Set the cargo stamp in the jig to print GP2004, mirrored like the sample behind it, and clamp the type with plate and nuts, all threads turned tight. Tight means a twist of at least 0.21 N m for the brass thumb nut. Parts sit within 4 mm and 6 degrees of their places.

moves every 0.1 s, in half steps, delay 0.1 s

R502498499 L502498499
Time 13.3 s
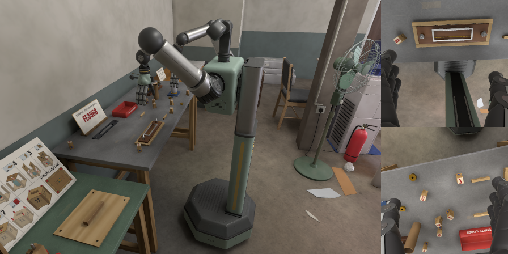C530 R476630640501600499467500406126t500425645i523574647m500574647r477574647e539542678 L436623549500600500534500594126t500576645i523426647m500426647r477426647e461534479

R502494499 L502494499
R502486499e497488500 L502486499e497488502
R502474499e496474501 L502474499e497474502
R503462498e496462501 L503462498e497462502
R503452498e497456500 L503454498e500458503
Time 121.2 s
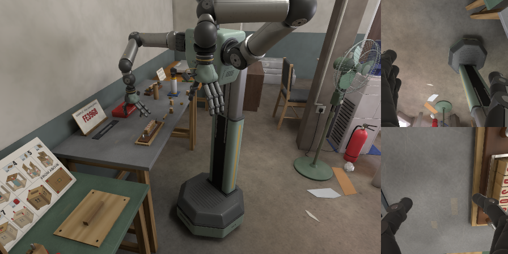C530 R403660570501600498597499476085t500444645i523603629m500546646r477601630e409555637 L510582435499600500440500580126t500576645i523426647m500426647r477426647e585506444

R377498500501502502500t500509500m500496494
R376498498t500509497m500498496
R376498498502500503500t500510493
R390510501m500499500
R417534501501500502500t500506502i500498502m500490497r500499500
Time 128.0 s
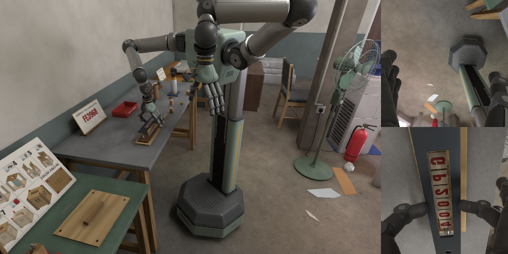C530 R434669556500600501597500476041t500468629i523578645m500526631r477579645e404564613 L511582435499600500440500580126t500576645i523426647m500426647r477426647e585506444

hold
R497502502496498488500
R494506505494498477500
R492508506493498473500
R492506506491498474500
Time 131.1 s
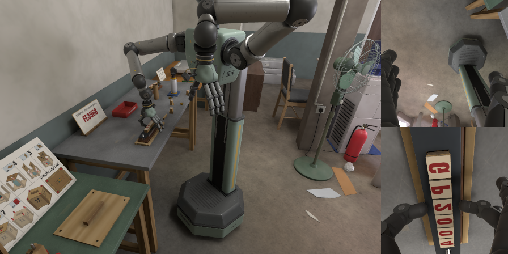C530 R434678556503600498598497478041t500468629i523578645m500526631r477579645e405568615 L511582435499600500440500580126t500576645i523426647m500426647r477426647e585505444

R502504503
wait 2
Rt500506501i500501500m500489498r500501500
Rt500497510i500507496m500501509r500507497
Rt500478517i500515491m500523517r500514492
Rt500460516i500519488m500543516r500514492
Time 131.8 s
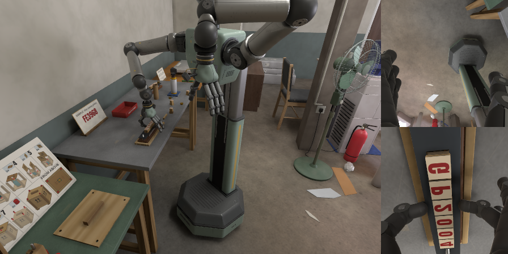C530 R434678556503600498598497478042t500467633i523581643m500527634r477582643e405568615 L511582435499600500440500580126t500576645i523426647m500426647r477426647e585505444

Rt500463509i500516489m500543508r500513491
Rt500475501i500512491r500513490
R501498502t500488498
hold
Rt500497499
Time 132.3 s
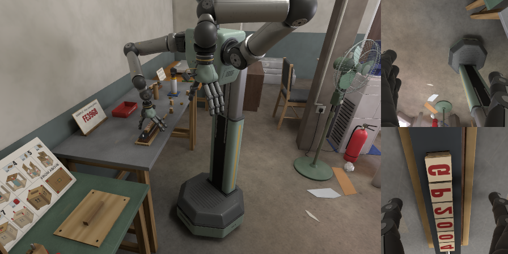C530 R434679556503600498598497478126t500426646i523601630m500573647r477601630e405569615 L511582435499600500440500580126t500576645i523426647m500426647r477426647e585505444

R501492502t500503499m500497499
R501482502t500507500m500494500
R500464500t500510500m500491500
R500446500t500511500m500490500
R501438502t500509500m500489500
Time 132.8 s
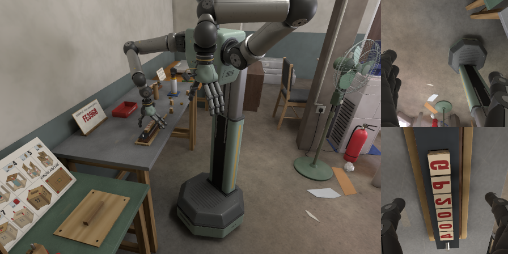C530 R434673556503600498598497478115t500433645i523602629m500566647r477602629e405567616 L511582435499600500440500580126t500576645i523426647m500426647r477426647e585505444

R502438503t500508499m500490499
R501448502t500506499m500490499
R500462503500500500500t500505500m500489500
R501478502t500506500m500489500
Rt500507500m500488500
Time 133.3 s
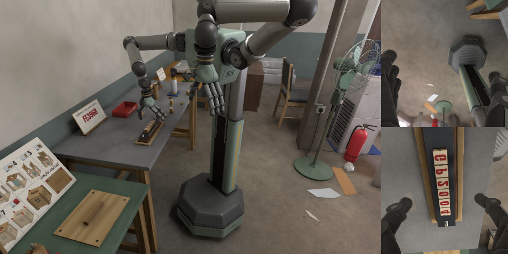C530 R434660556503600498598497478089t500443645i523602629m500550647r477602629e404560619 L511582435499600500440500580126t500576645i523426647m500426647r477426647e585505444

Rt500509500m500495500
Rt500509500m500495500
Rt500509500m500497500
Rt500509500 B499501497
Rt500499500m500496500 B495504486
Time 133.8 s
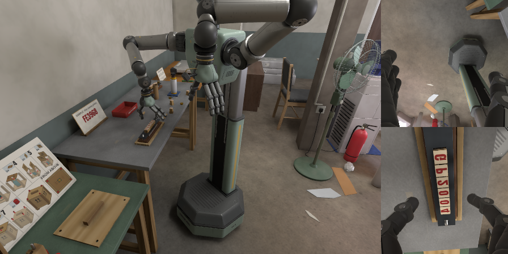C530 R434660556503600498598497478069t500454645i523602629m500540647r477602629e404559619 L511582435499600500440500580126t500576645i523426647m500426647r477426647e585505444

Rm500499500 B488510468
Rt500499500 B483515454
Rt500504500 B481517450
Rt500504500 B483515456
Rt500504500 B489509471
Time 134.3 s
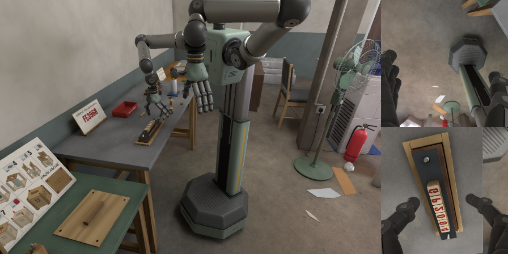C530 R443660571502600498594497465066t500455645i523602629m500539647r477602629e420559635 L502581440499600500452500588126t500576645i523426647m500426647r477426647e578506438

Rt500501500m500498500
Rt500505499i500498502m500492499r500498502
Rt500502500i500501500m500501500r500501500
Rm500502500
hold
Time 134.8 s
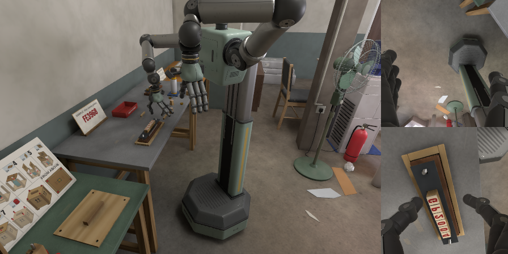C530 R444660573503600498592497462059t500459645i523603629m500536646r477603629e427559640 L498582440500600500455500589126t500576645i523426647m500426647r477426647e574505436

hold
hold
hold
Ri500502498
hold
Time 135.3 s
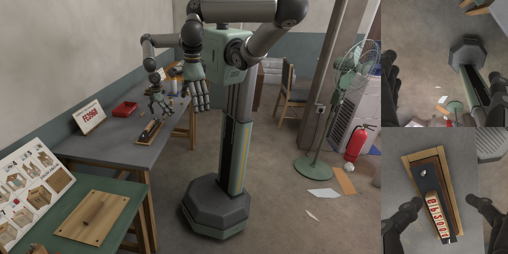C530 R445660574502600498592497462062t500459645i523601631m500538646r477602630e427559640 L500582440499600500455500589126t500576645i523426647m500426647r477426647e574505436

R501498509t500503499m500497500
R505498528500502500500t500505499m500495500
R506500553500506500500t500505500i500502498
R507502581500510500500t500505500m500495500
R507502606501510502500t500505500m500495500
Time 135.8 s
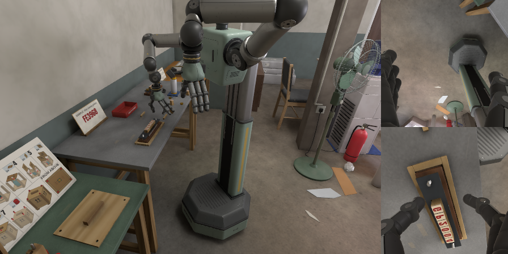C530 R446660581502600498591497459054t500463645i523601631m500534646r477602630e429559646 L500582440499600500455500589126t500576645i523426647m500426647r477426647e574505436

R507502623501512502500t500505500i500502498
R509502632501514502500t500502500
R511504632500514500500t500505499i500500499m500492498r500499501
R511504632501514502500t500502500i500502498m500499500r500501499
R509504632503514500500t500504500m500495500r500500499
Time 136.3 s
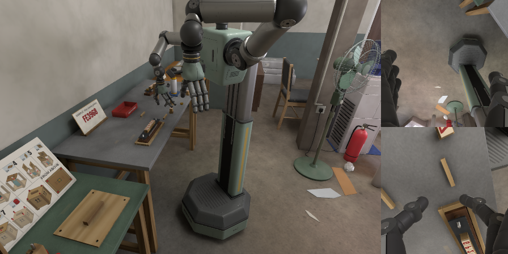C530 R448661615502600497586497448042t500468645i523599632m500528646r477601630e454559680 L500581441499600500455500589126t500576645i523426647m500426647r477426647e574505436

R509506632503514500500t500500501m500503501r500501499e639494573
R510506631503514500500r500502498e636498555
R510508631503514500500t500499500i500504496r500504496e627498539
R510508631500514500500
R511510632501514502500
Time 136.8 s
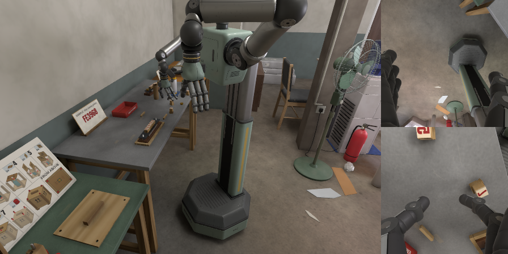C530 R450663651501600499578498438043t500469645i523599632m500529646r477600631e491557698 L500581441499600500455500589126t500576645i523426647m500426647r477426647e574505436

R511512632503514500500e577488508
R509512629503514500500e561494503
R510512626503512500500e546494502
R508514617501512502500e527496500
R510518606501512502500e516500501
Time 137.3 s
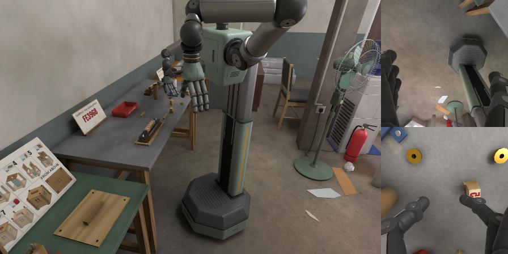C530 R452667686500600499570499428043t500469645i523599632m500529646r477600631e511555700 L500582441499600500455500589126t500576645i523426647m500426647r477426647e574505437

R509520585503510500500e501502502
R504520554e492504499
R503518528500502500500e494510499
R501510509500502500500e499506498
hold
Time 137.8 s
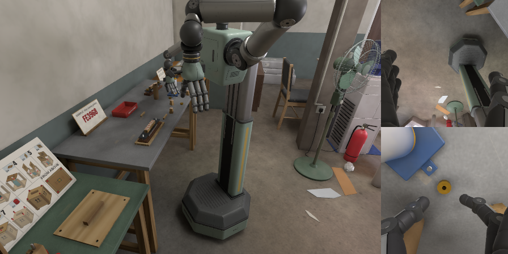C530 R453672703500600499565499424043t500469645i523599632m500529646r477600631e512556700 L500582441499600500455500589126t500576645i523426647m500426647r477426647e574505436

hold
hold
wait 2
R503498498
hold
hold
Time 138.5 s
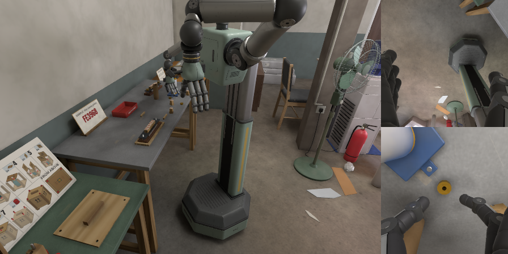C530 R453672703501600500565500424043t500469645i523599632m500529646r477600631e512556700 L500582441499600500455500589126t500576645i523426647m500426647r477426647e574505437

R502510499
R502526499501500502500
R502540499
R500548500
R500540500
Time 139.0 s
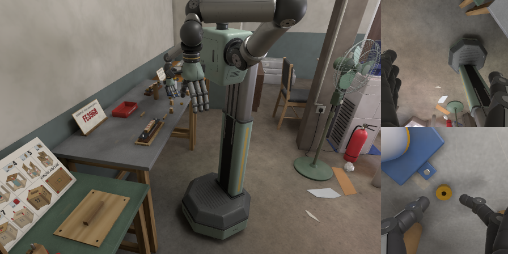C530 R453679702500600500565500424043t500469645i523599632m500529646r477600631e510557700 L500582441499600500455500589126t500576645i523426647m500426647r477426647e574505437

R501526502
R503512500
hold
hold
hold
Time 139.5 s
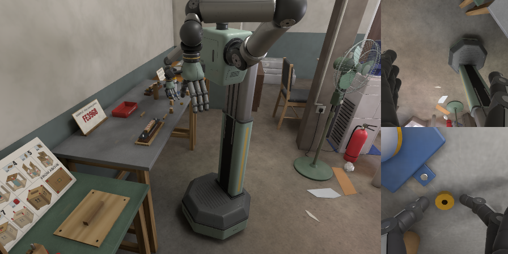C530 R453684703500600500565500424043t500469645i523599632m500529646r477600631e506560700 L500581441499600500455500589126t500576645i523426647m500426647r477426647e574505437

Rt500501500i500504497m500499500r500503498
Rt500505500m500495500
Rt500508500m500492500
Rt500511500m500489500
Rt500503499m500496499
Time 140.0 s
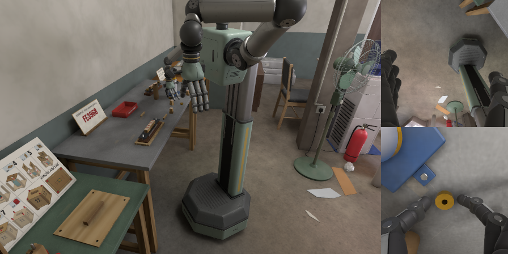C530 R453684703500600500565500424034t500473645i523602630m500524646r477602630e506559700 L500582441499600500455500589126t500576645i523426647m500426647r477426647e574505437

Rt500512496i500497502m500482493r500497503
Rt500501500i500500499m500498500r500501500
Rt500502500i500501499m500498500
Rt500513496i500498502m500482493r500499501
Rt500525489m500465481r500495504
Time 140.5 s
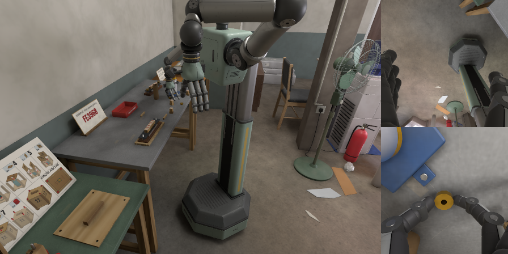C530 R453684703500600500565500424025t500477644i523602629m500519646r477602630e506559700 L500582441499600500455500589126t500576645i523426647m500426647r477426647e574505437

Rt500529486i500494505m500459475r500492506
Ri500494505m500461476r500493506
Rt500528486i500494505m500460476r500494505
Ri500493505r500493504
Ri500493505r500494504
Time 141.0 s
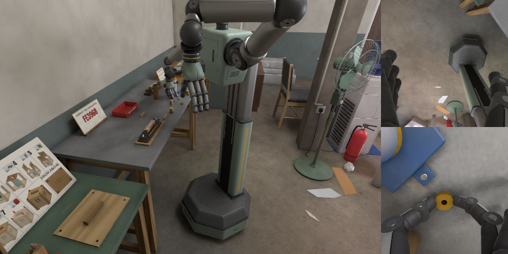C530 R453684703500600500565500424020t500480644i523595636m500518645r477594637e506559700 L500581441499600500455500589126t500576645i523426647m500426647r477426647e574505437

R502496499i500493504r500496503
R502482496500496500500i500493504r500493504e513500501
R502464489500490500500i500494504r500495503
R500446463500468500500i500494503r500498501
R498440435500444500500r500498501
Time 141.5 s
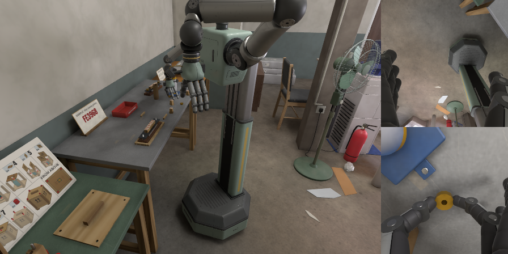C530 R453679701500600500570500428020t500480644i523585642m500518645r477584643e508559700 L500581441499600500455500589126t500576645i523426647m500426647r477426647e574505437

R490450411500422500500i500498501e493476500
R488466395500408500500i500497501e474484499
R488480391500404500500e462488498
R489486392500402500500e448494496
R489488392502402499500e439504494
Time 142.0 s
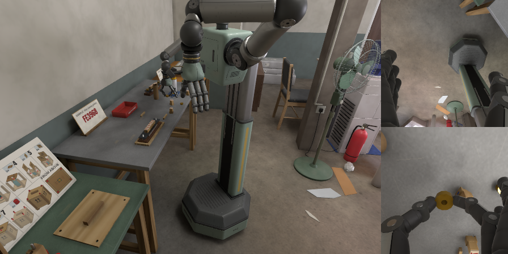C530 R450669674499600501600501500020t500480644i523579645m500518645r477583643e504552700 L500582441499600500455500589126t500576645i523426647m500426647r477426647e574505436

R490490391502402499500e430510489
R489488389500402500500e422508485
R492488393499404498500e418512478
R489488392500402500500e410516471
R489490389500402500500e402522460
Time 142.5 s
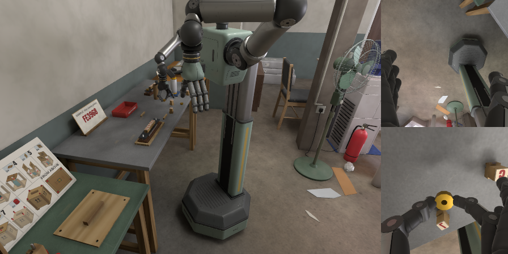C530 R446667645499600501559500580020t500480644i523579645m500518645r477583643e485554696 L500582441499600500455500589126t500576645i523426647m500426647r477426647e574505436

R489488389500402500500
R489488392500404500500
R490488391500402500500
R490488391500402500500
R490488391500402500500e404512411
